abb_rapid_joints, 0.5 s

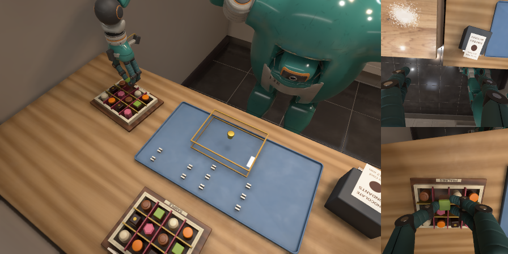R joints 80 116 -62 109 107 -75 -71, 410 -487 85, 1 1 -100, 6 100 1, 17, tips 0 -17 145, 12 17 147, -12 17 147. L joints 115 119 -54 110 -61 115 -62, 341 440 295, 0 0 -100, 0 -100 0, 126, tips 0 75 145, 12 -74 147, -12 -74 147. Torso joints 366. Base. Camera 816 25 614, -51 -32 -80, -52 85 -1
T_ROB_R: MoveAbsJ [80.2,116.2,-62.1,108.9,107.4,-75.0,-70.7], vmax, fine, tool0;
T_ROB_R: g_MoveTo 17.4;
T_ROB_R: Set_thumb [0.0,-17.4,145.2];
T_ROB_R: Set_index [11.5,17.2,146.7];
T_ROB_R: Set_middle [-11.5,17.0,146.7];
T_ROB_L: MoveAbsJ [114.6,118.7,-53.6,110.1,-60.7,115.1,-61.9], vmax, fine, tool0;
T_ROB_L: g_MoveTo 126.1;
T_ROB_L: Set_thumb [0.0,75.1,145.4];
T_ROB_L: Set_index [11.5,-74.1,146.5];
T_ROB_L: Set_middle [-11.5,-74.1,146.5];
Set_torso [365.7];
Set_base [0.0,0.0,0.0];

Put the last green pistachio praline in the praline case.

T_ROB_R: MoveAbsJ [79.3,116.7,-63.1,108.1,107.7,-73.5,-68.7], vmax, fine, tool0;
T_ROB_R: g_MoveTo 2.5;
T_ROB_R: Set_thumb [0.0,-8.7,142.3];
T_ROB_R: Set_index [11.5,10.7,144.1];
T_ROB_R: Set_middle [-11.5,10.6,144.1];
Set_base [-0.1,-0.1,0.0];
